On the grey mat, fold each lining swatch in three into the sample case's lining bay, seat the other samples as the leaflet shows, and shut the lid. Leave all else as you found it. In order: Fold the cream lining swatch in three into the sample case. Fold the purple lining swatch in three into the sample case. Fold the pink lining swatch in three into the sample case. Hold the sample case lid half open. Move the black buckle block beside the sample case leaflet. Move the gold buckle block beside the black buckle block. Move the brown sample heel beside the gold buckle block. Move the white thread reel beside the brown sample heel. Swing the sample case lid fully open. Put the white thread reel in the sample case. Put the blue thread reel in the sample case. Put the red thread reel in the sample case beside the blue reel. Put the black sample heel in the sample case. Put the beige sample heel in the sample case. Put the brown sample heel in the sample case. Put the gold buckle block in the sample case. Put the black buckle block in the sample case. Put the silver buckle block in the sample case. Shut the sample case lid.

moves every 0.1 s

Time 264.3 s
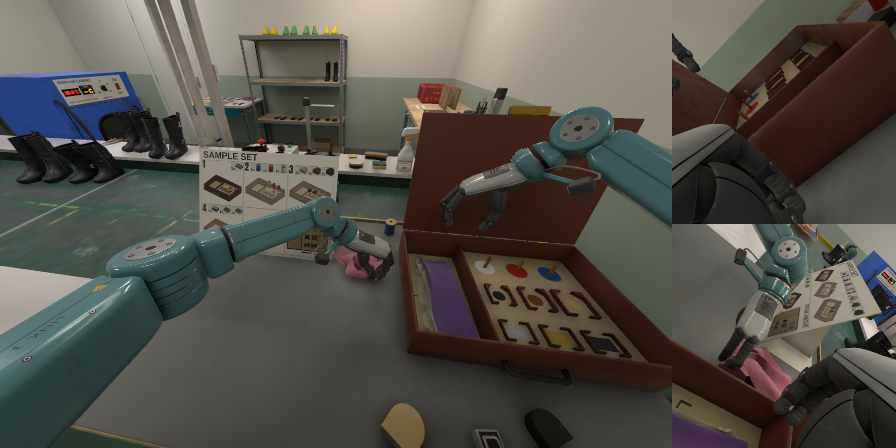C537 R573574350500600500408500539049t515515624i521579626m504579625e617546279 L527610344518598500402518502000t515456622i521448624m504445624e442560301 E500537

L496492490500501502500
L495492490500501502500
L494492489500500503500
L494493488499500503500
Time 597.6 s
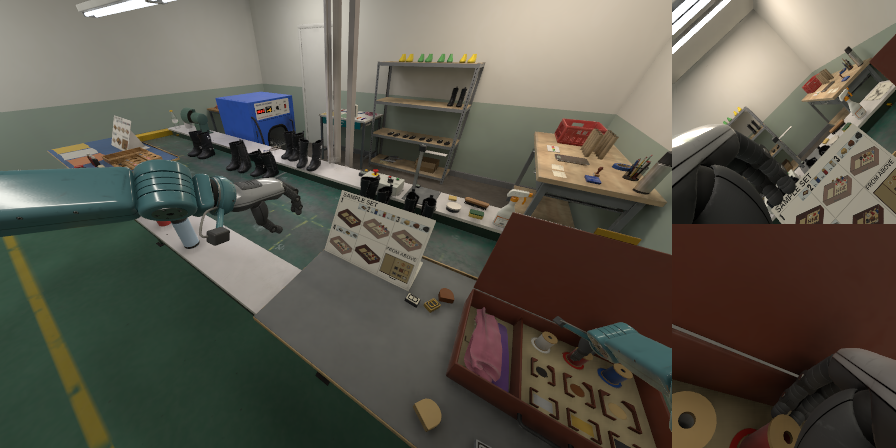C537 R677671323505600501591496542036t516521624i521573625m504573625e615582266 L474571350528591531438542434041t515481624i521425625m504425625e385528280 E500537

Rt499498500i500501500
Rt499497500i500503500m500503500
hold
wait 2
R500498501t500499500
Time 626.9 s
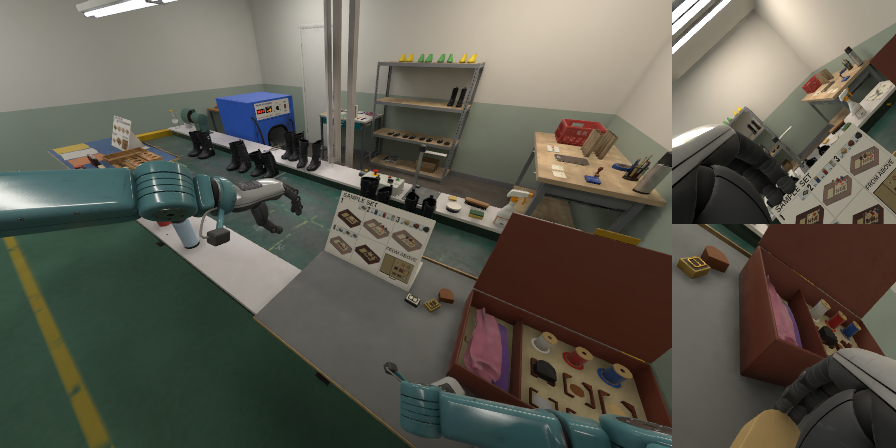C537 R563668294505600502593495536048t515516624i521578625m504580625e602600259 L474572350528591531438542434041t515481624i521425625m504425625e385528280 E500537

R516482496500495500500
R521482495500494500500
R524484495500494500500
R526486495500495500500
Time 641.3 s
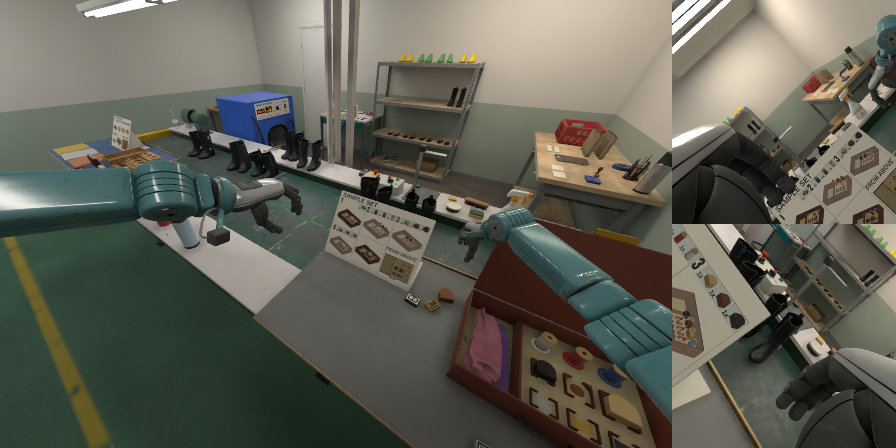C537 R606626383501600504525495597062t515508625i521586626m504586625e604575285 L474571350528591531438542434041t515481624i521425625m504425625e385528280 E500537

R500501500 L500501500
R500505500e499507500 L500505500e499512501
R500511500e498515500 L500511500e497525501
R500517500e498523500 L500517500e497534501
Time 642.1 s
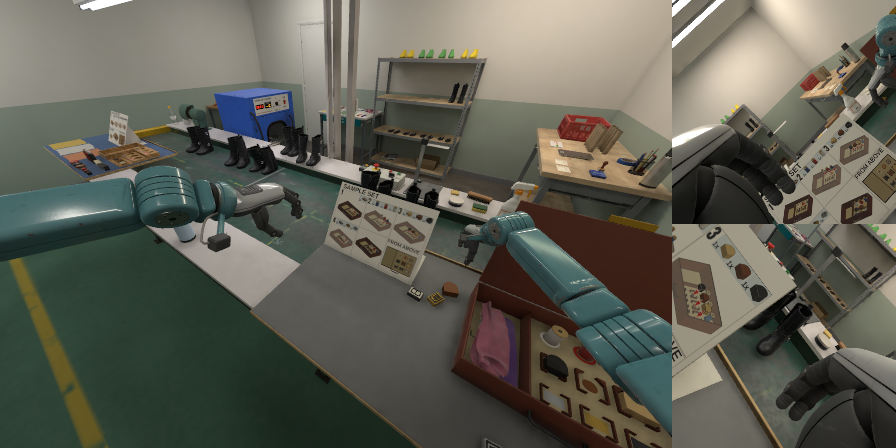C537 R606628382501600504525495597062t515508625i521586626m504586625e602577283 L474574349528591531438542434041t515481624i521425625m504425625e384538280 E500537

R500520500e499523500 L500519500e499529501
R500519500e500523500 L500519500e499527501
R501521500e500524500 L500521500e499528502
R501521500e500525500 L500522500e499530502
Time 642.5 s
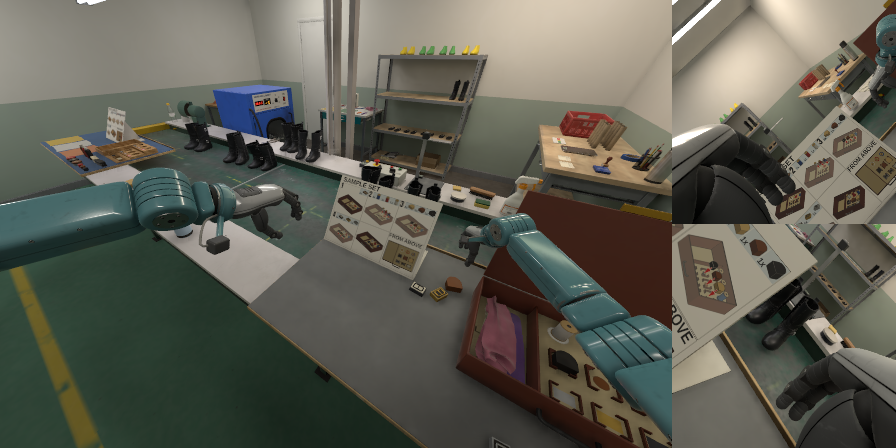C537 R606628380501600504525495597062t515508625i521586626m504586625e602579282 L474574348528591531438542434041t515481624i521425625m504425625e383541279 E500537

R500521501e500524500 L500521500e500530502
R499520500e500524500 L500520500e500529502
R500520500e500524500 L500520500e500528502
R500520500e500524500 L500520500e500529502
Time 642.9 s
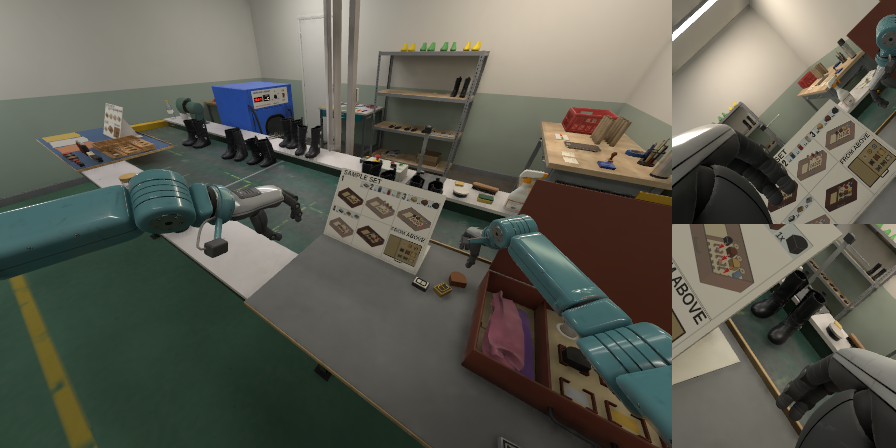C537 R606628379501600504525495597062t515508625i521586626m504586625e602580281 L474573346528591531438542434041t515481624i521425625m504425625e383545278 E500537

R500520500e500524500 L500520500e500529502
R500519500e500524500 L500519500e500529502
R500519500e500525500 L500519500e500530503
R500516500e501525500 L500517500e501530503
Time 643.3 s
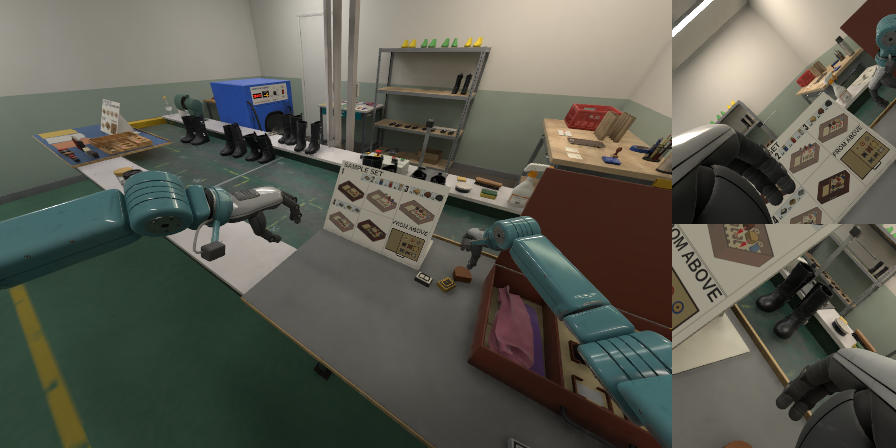C537 R606627377501600504525495597062t515508625i521586626m504586625e602582279 L474573345528591531438542434041t515481624i521425625m504425625e383549277 E500537

R500511500e501521500 L500511500e501527503
Re499512500 Le502518502
hold
L500500499
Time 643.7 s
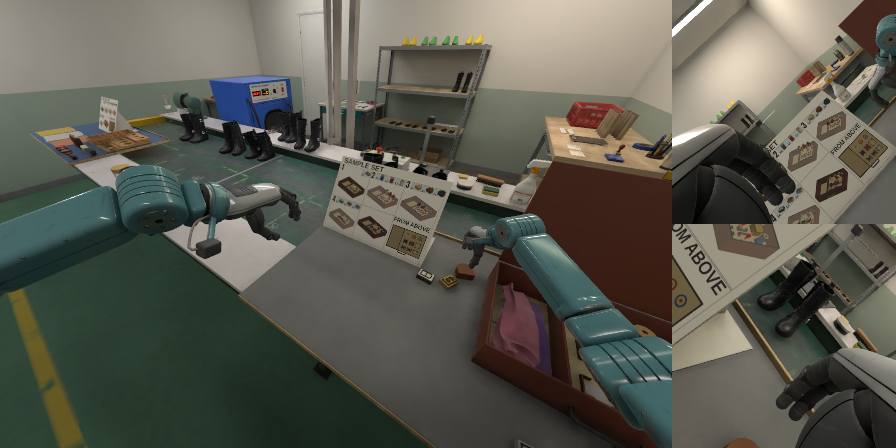C537 R606625376501600505525495597062t515508625i521586626m504586625e602584278 L474571344528591531438542434041t515481624i521425625m504425625e383553277 E500537

hold
hold
Rt500501500i500499500m500499500
R500502500t500503500
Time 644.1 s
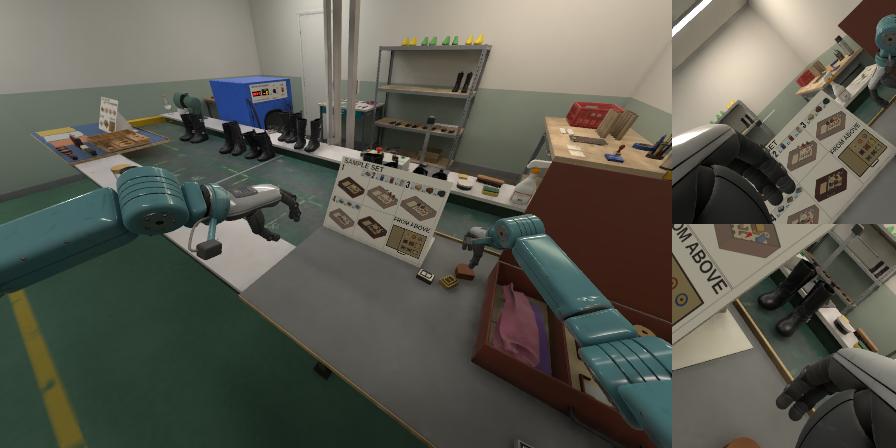C537 R606625376501600504525495597062t515508625i521585626m504585625e601584278 L474571343528591531438542434041t515481624i521425625m504425625e383553277 E500537

R501504500t500501500i499500500
R501506500
R501507499t500499500
R501507499i500501500
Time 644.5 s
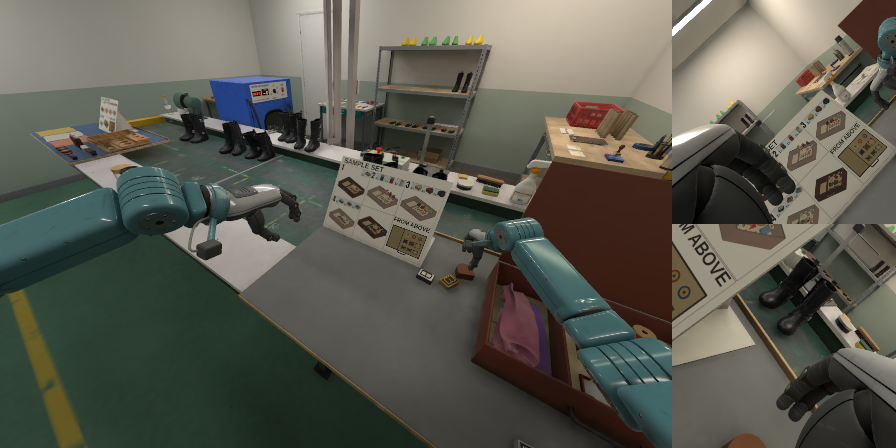C537 R606628376501600504525495597061t515509625i521585626m504585625e601585278 L474571343528591531438542434041t515481624i521425625m504425625e383553277 E500537

R501506500501500500500t500504500i500498500m500498500
R500505500t500500499i501499500m500499500
R500505500t500503500i500498500m500499500
R500506500t500498500i501500500m500501500
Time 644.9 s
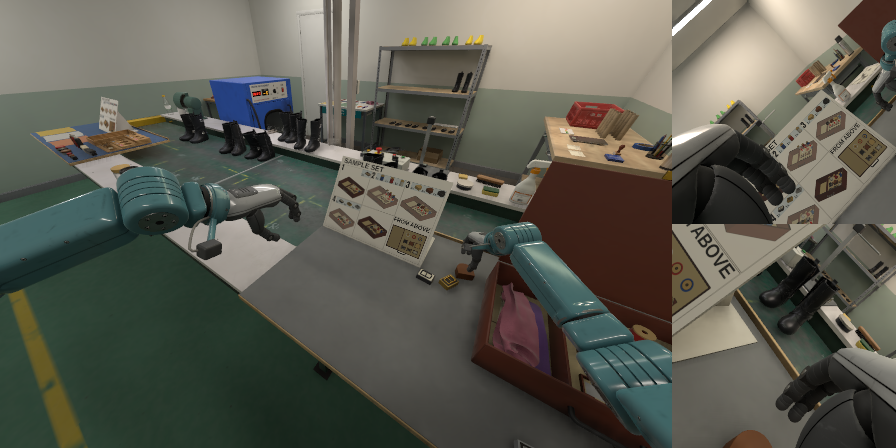C537 R606630376501600505525494597058t515511624i521584626m504584625e601586277 L474571343528591531438542434041t515481624i521425625m504425625e383553277 E500537

R501506500
R501506499
R500506499
R500506500i499500500
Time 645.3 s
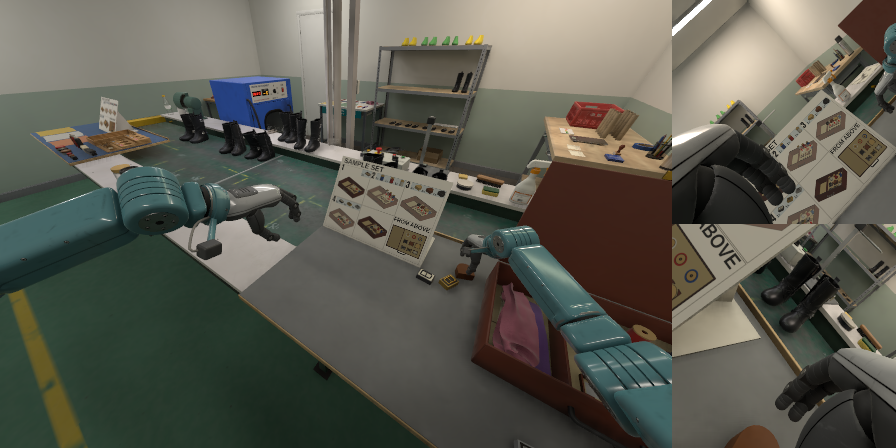C537 R606633376501600505525494597060t515510625i522584626m504585625e600586277 L474571343528591531438542434041t515481624i521425625m504425625e383553277 E500537

R500506500
R500506500
R500506500
R500506500
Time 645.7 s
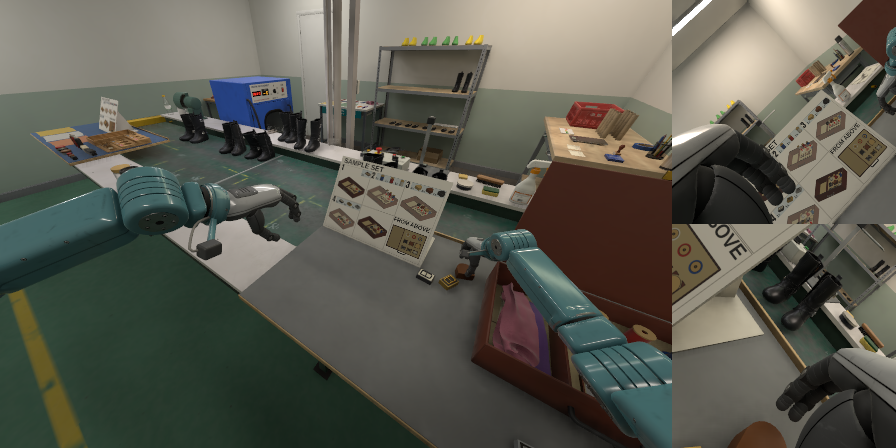C537 R606635376501600505525494597060t515509625i521584626m504585625e600587277 L474571343528591531438542434041t515481624i521425625m504425625e383553277 E500537

R500506500
R500506500
R500506500
R500506500
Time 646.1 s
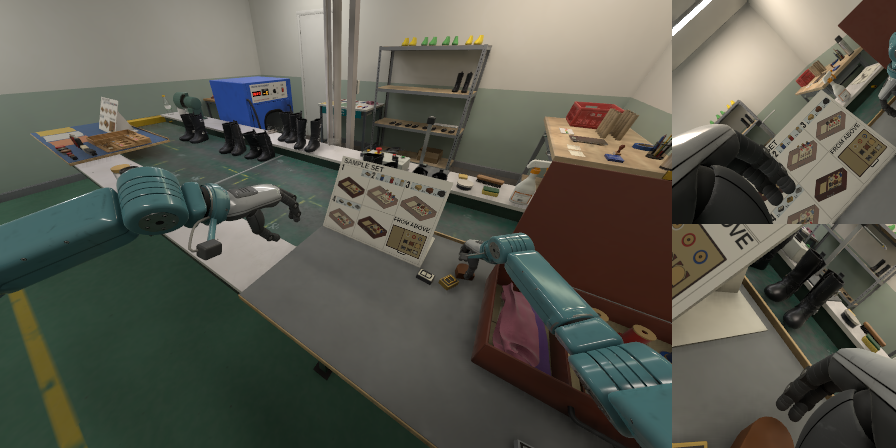C537 R606638376501600505525495597060t515509625i521584626m504585625e599587277 L474571343528591531438542434041t515481624i521425625m504425625e383553277 E500537

R500506500
R500506500
R500505500
R500504500
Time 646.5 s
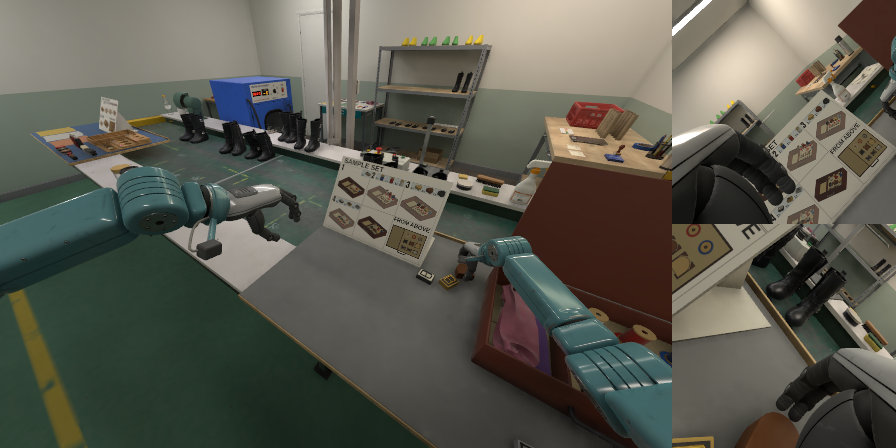C537 R606640376501600505524494597060t515509625i521584626m504585625e598588277 L474571343528591531438542434041t515481624i521425625m504425625e383553277 E500537

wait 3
Rt500501500m500499500
Rt500505500i500497500m500498500
Rt500502500i500499500
Rt500503500i500498500m500498500
Rt500508499i500495499m500496499
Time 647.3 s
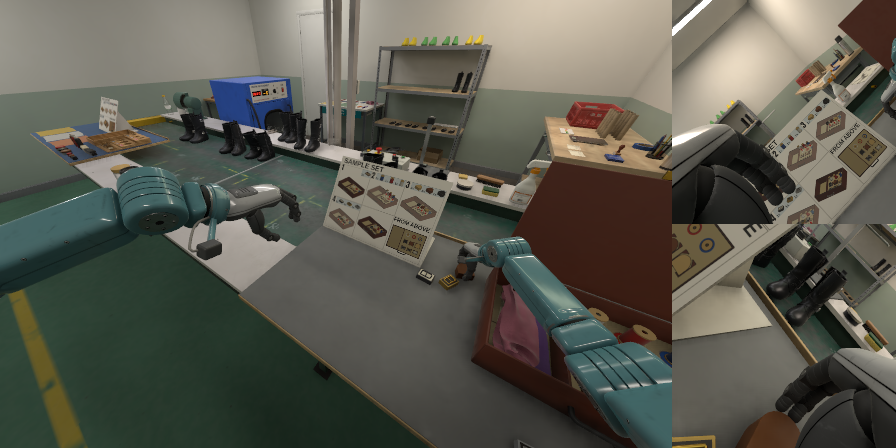C537 R606640376501600505525495597055t515512625i521583626m504583625e598588277 L474571343528591531438542434041t515481624i521425625m504425625e383553277 E500537

Rt500499500i501500500m500499500
Rt500505500i500496500m500497500
Rt500498500i500499500m500499500
Ri500499500m500499500
Rt500505500i500497500m500498500
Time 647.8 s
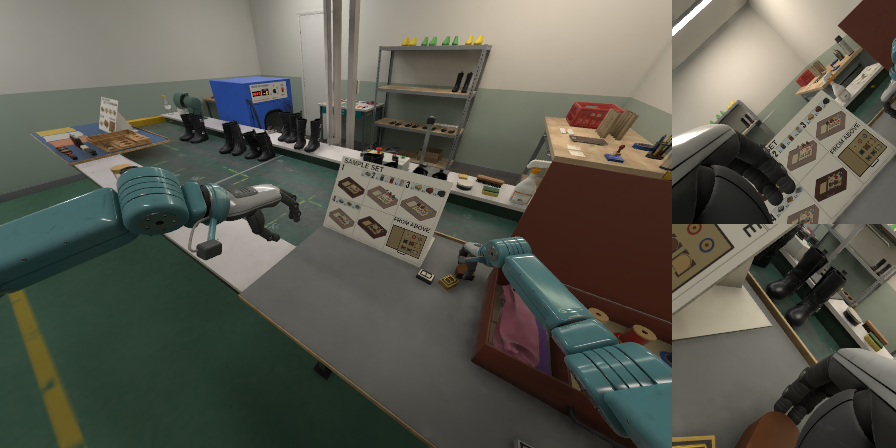C537 R606640376501600505525495597049t515515624i521579625m504580625e598588277 L474571343528591531438542434041t515481624i521425625m504425625e383553277 E500537

Rt501512498i500493499m500496499
Rt501517497i500490498m500494499
hold
Rt500514498i500490499m500493499
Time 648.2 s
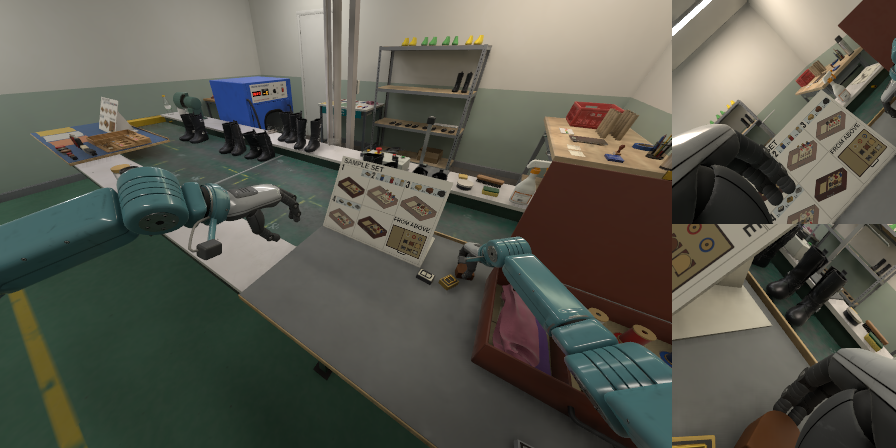C537 R606640376501600505525495597043t516520624i521576625m504578625e598588277 L474571343528591531438542434041t515481624i521425625m504425625e383553277 E500537

hold
hold
hold
hold
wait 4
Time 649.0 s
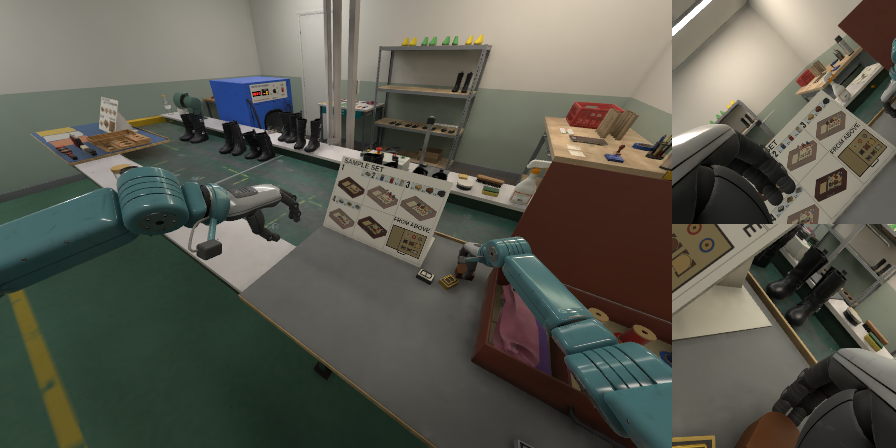C537 R606640376501600505525495597042t515519624i521575625m504578625e598588277 L474571343528591531438542434041t515481624i521425625m504425625e383553277 E500537

R499494500
R499487501
R500482501
R499481500
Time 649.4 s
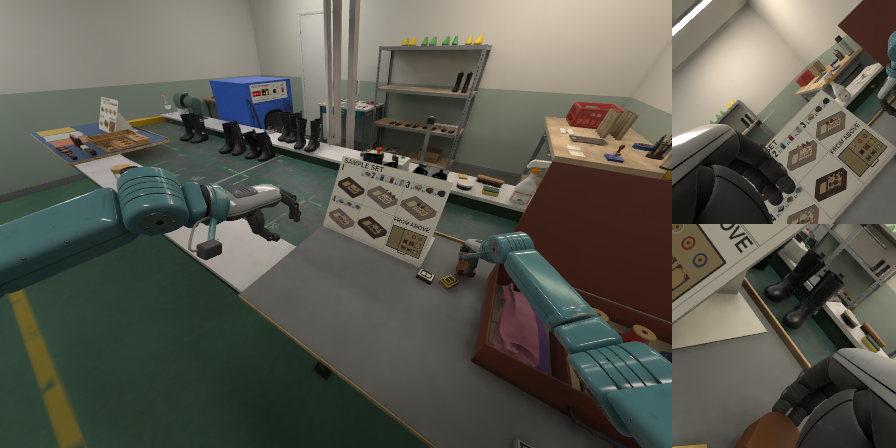C537 R606636376501600505525494597043t515519624i521575625m504577625e599587277 L474571343528591531438542434041t515481624i521425625m504425625e383553277 E500537

R499481499
R499481499
R499480499
R499480498
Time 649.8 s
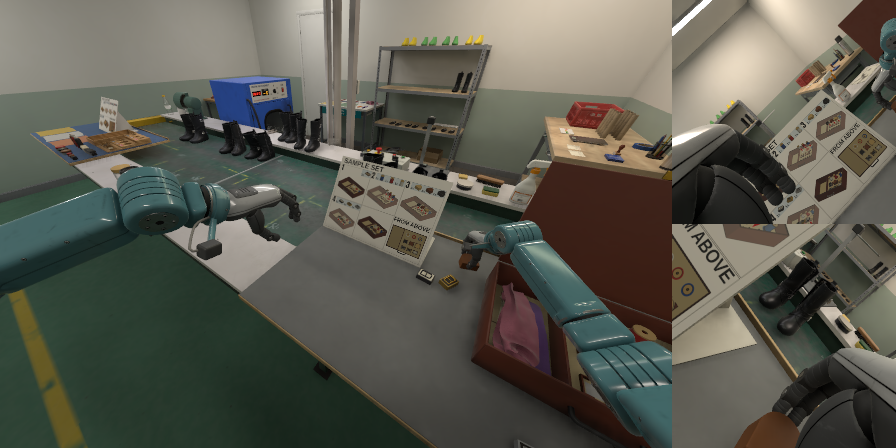C537 R606627376501600505525494597043t515519624i521575625m504577625e601586277 L474571343528591531438542434041t515481624i521425625m504425625e383553277 E500537

R498480497
R497480494500501500500
R496479487500503500500
R495480481500503500500
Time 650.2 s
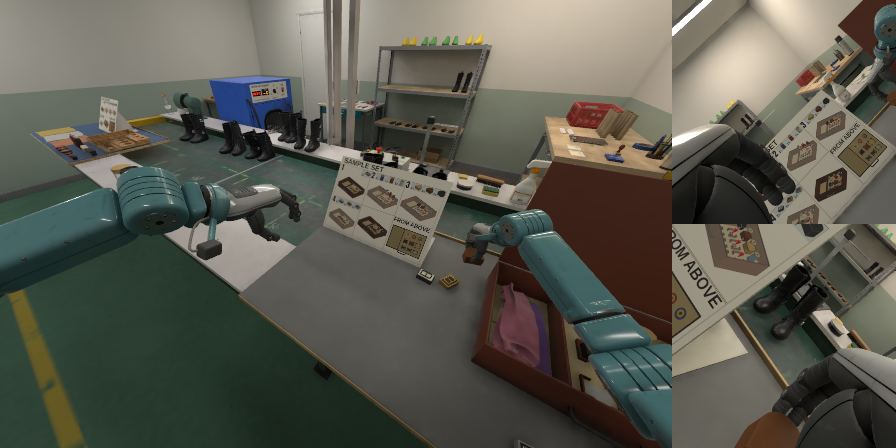C537 R604619372501600506527494596042t515519624i521575625m504577625e604585275 L474571343528591531438542434041t515481624i521425625m504425625e383553277 E500537

R494481475499503500500t501515497
R494483471499504500500
R496487471500504501500
R499492472500503501500
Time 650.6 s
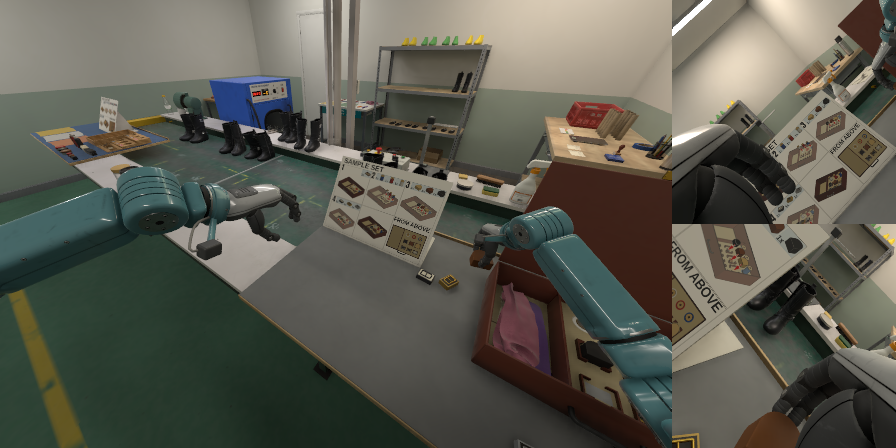C537 R602611361502600506532494595042t515519624i521575625m504577625e610587267 L474571343528591531438542434041t515481624i521425625m504425625e383553277 E500537

R506495471499504500500
R513497470499504500500
R519498467499504500500
R524499463500505500500e523492463
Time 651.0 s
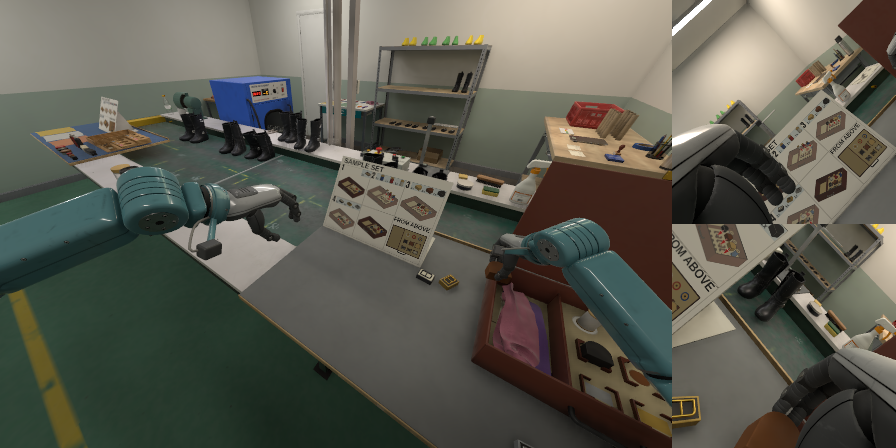C537 R607610348502600505537494593042t515519624i521575625m504577625e617587256 L474571343528591531438542434041t515481624i521425625m504425625e383553277 E500537

R529500462500505500500
R532499462499504500500
R533499465499504500500
R533499467500504500500
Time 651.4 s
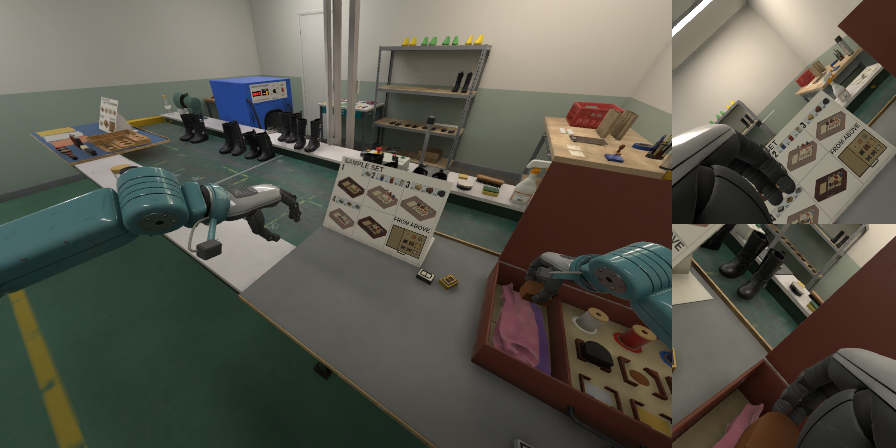C537 R620609332502600505543494590042t515519624i521575625m504577625e626581238 L474571343528591531438542434041t515481624i521425625m504425625e383553277 E500537

R535501468500504500500
R538501469499504500500
R540502469499504500500
R540503469500504500500
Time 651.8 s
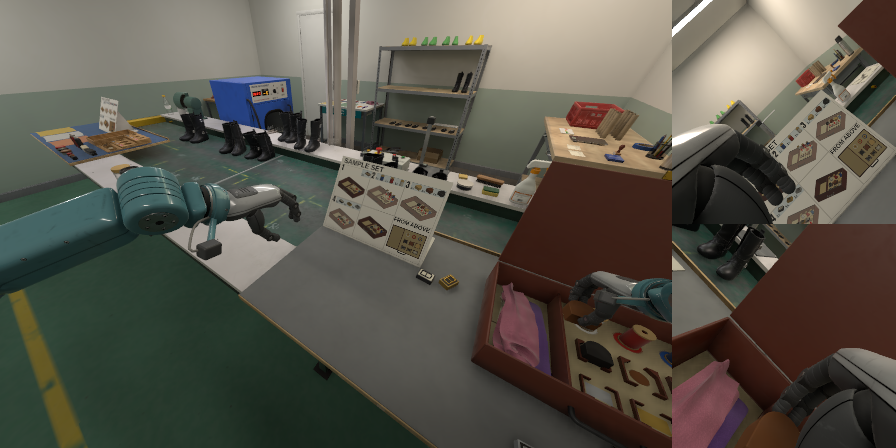C537 R636610318502600505548495587042t515519624i521575625m504577625e626581223 L474571343528591531438542434041t515481624i521425625m504425625e383553277 E500537

R539504470500503500500
R537505472499503499500
R532505476499503499500
R527506480500503500500
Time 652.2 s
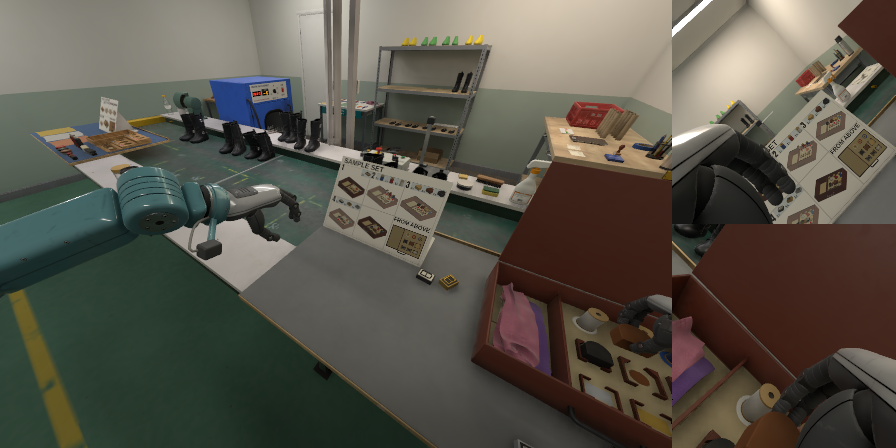C537 R652612306502600505552495585042t515519624i521575625m504577625e623583214 L474571343528591531438542434041t515481624i521425625m504425625e383553277 E500537

R521506484500503500500
R517507488
R513509491500502500500
R511511493
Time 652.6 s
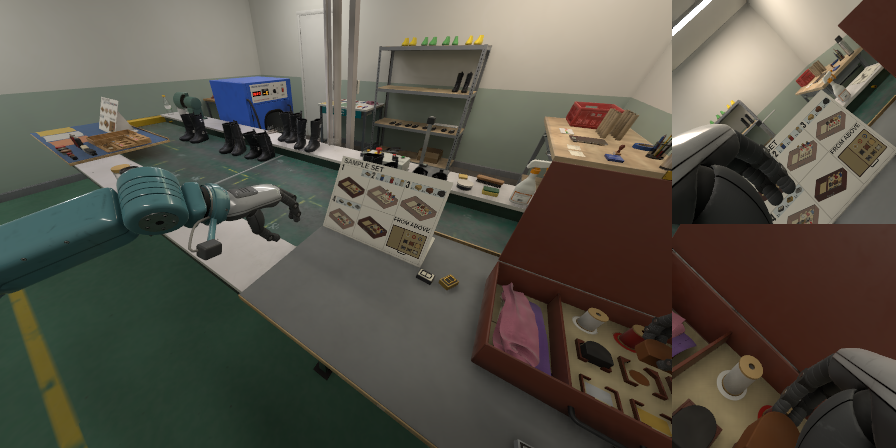C537 R660615300502600505555495583042t515519624i521575625m504577625e622584211 L474571343528591531438542434041t515481624i521425625m504425625e383553277 E500537

R509512494500501499500
R507513495
R505512496
R503511497500501500500
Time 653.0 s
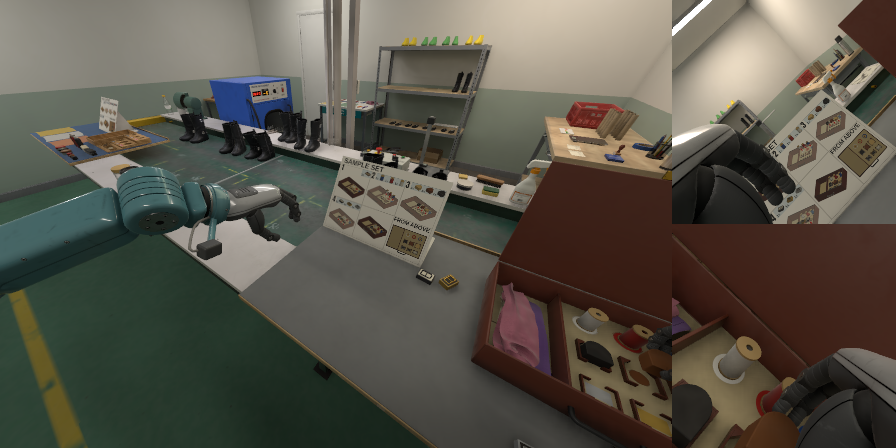C537 R663620298503600505555494583042t515519624i521575625m504577625e620586210 L474571343528591531438542434041t515481624i521425625m504425625e383553277 E500537

hold
R500502500
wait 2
R500500500
R500502500
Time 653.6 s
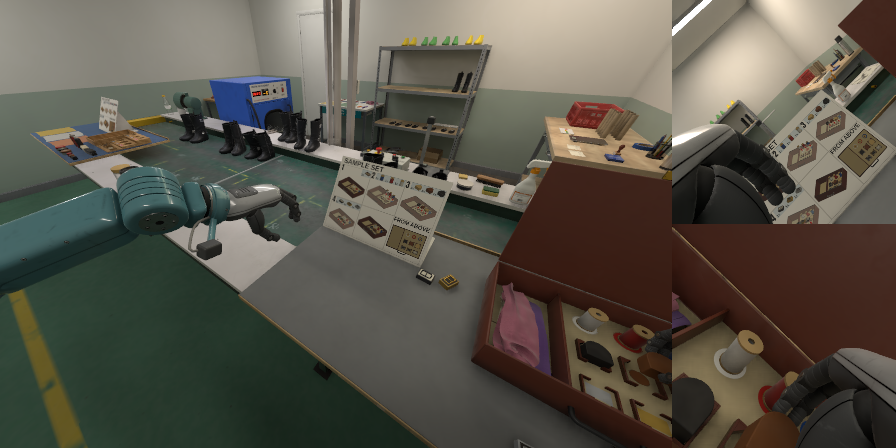C537 R664622298503600505556494583042t515519624i521575625m504577625e620586210 L474571343528591531438542434041t515481624i521425625m504425625e383553277 E500537

R500504499
R500506499
R499506499
R499505500
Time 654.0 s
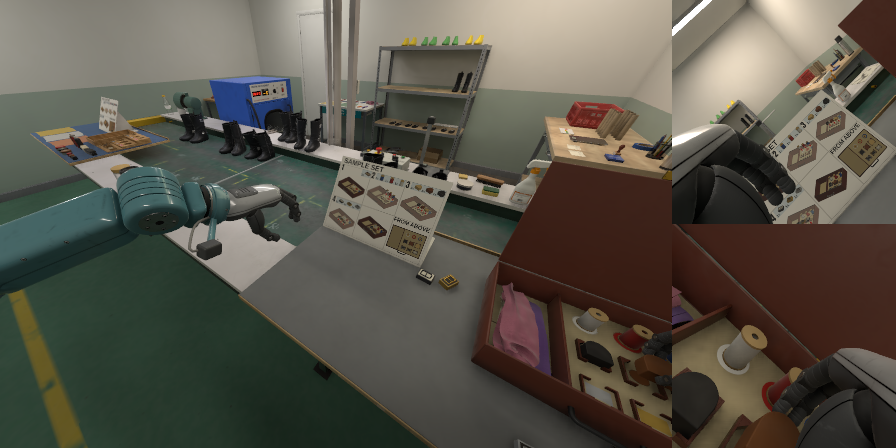C537 R663625297503600505556494582042t515519624i521575625m504577625e619587210 L474571343528591531438542434041t515481624i521425625m504425625e383553277 E500537

R500505500
R500505500
R500505500
R500506500
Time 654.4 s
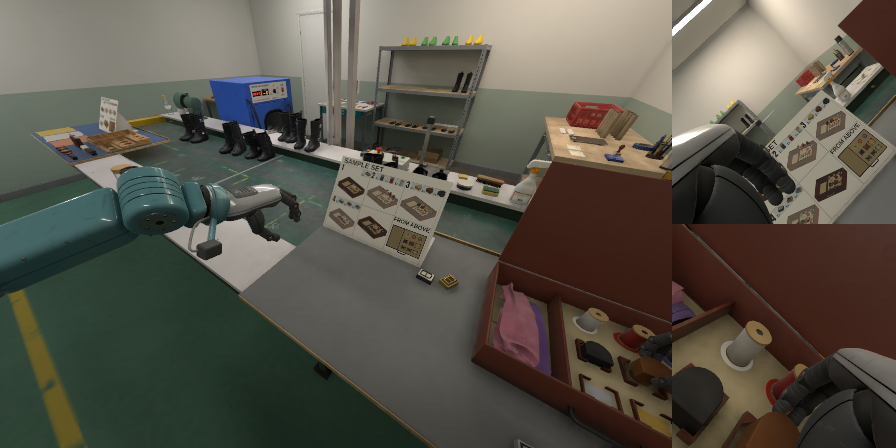C537 R663627297503600505556494583042t515519624i521575625m504577625e618588210 L474571343528591531438542434041t515481624i521425625m504425625e383553277 E500537

R500506500
R500505500
R500504500
R500504500
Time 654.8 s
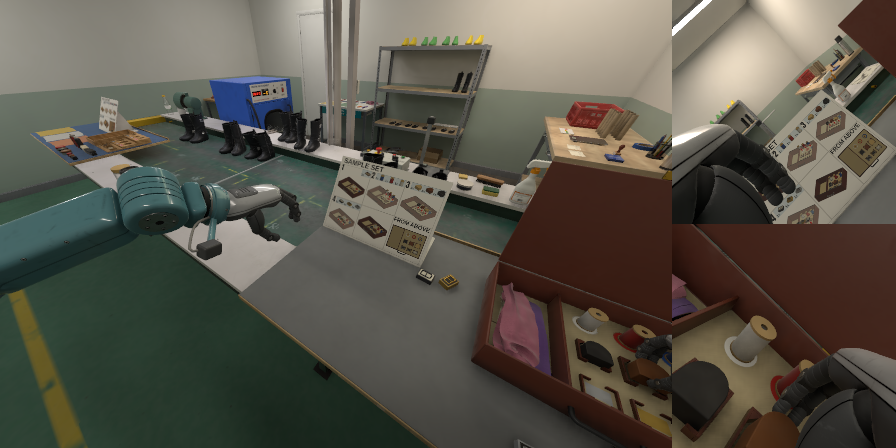C537 R663629297503600505556494583042t515519624i521575625m504577625e618588210 L474571343528591531438542434041t515481624i521425625m504425625e383553277 E500537

R500504500
R500505499
R500505499
R500504500
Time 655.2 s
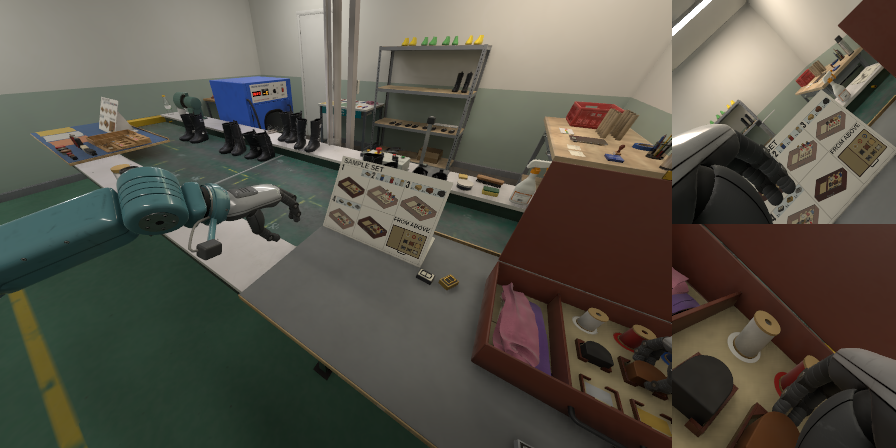C537 R663631297503600505556494583042t515519624i521575625m504577625e617589210 L474571343528591531438542434041t515481624i521425625m504425625e383553277 E500537

R500503501
R500503500
hold
R500502500
R500502500
R500500500
hold
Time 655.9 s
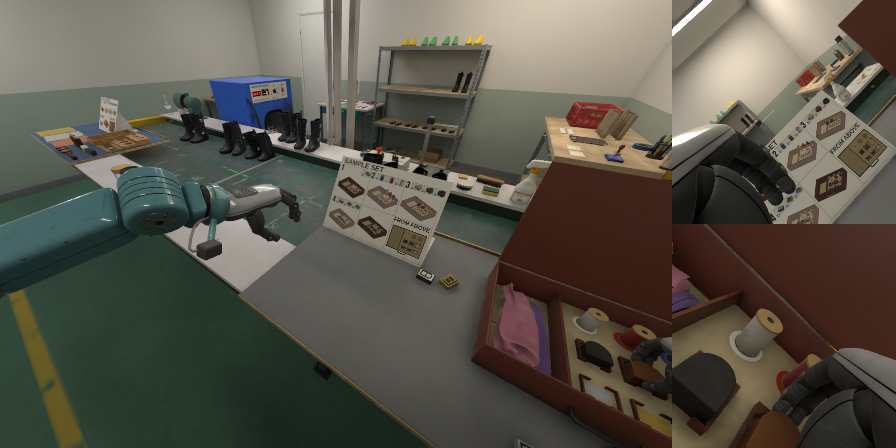C537 R663632297503600505556494583042t515519624i521575625m504578625e617589210 L474571343528591531438542434041t515481624i521425625m504425625e383553277 E500537

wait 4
Rt501513498i499492499m501495499
Rt500505500i499497500m500498500
Rt500499500i500501500m500501500
Rt500499500
Rt500499500i501502500m500502500
Rt500498500i500502500m500502500
Rt500498500i500502500m500503500
Rm500502500
Rt500498500i500501500m500501500
Rt500496500i500504500m500501500
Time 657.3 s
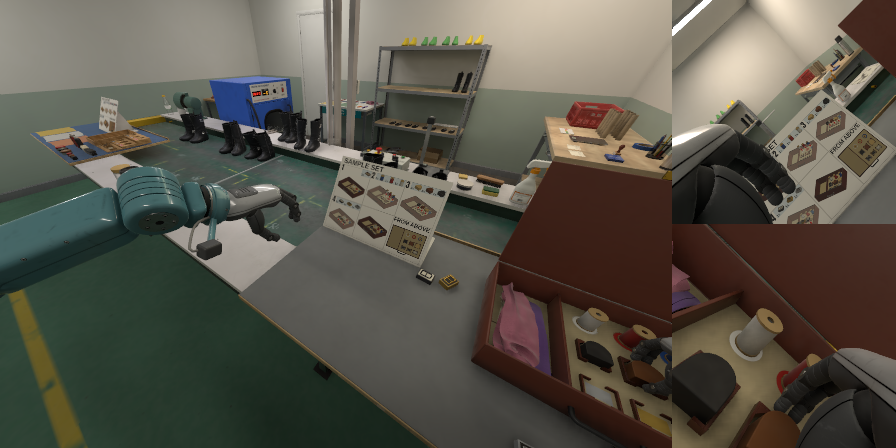C537 R663632297503600505556494583051t515515624i521580625m504582625e617589210 L474571343528591531438542434041t515481624i521425625m504425625e383553277 E500537

Rt500496500
hold
hold
R500497499
R500492499
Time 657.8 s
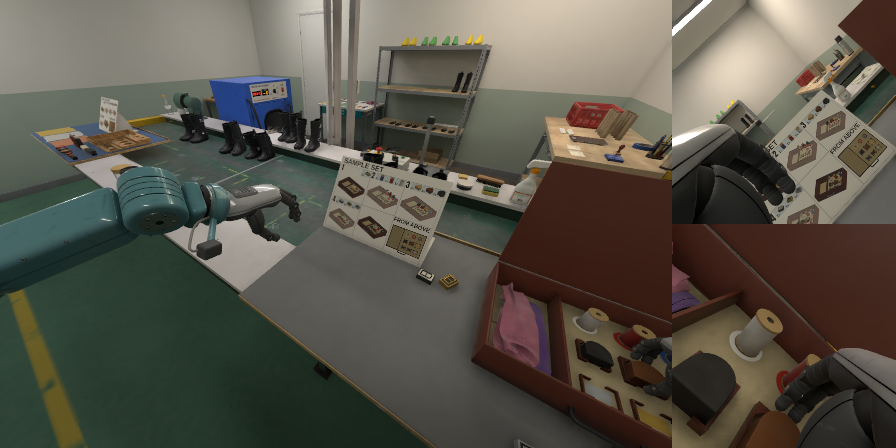C537 R663632297503600505556494583056t515511624i521583625m504582625e617589210 L474571343528591531438542434041t515481624i521425625m504425625e383553277 E500537

R499489500
R499488500
R500488500
R500488499
